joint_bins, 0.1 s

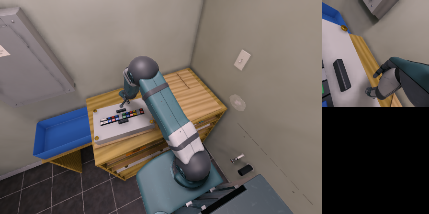R joints -11 50 100 -13 -11, 671 127 114, 12 -10 -99, 94 34 8, 19, tips 15 23 124, 15 71 126, 6 43 74. Torso joints 748. Base. Head -24 54. Camera 7 143 870, 54 -24 -81, -41 -91 0

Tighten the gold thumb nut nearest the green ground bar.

136 126 133 124 110 51 128 128 128 128 128 128 128 128 128 128 128 128 128 128 128
